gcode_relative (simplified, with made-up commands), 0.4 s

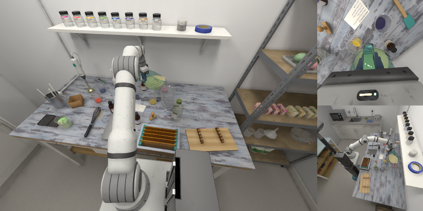R 130 -712 217, -7 -7 -100, 66 -75 1, 23. Base. Head -84 47. Camera -68 69 757, 7 -68 -73, -99 -11 0

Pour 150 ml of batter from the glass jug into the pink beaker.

G91 G1 X-0.9 Y-2.6 Z0.2 A0.0 B0.0 C0.0 S0.0
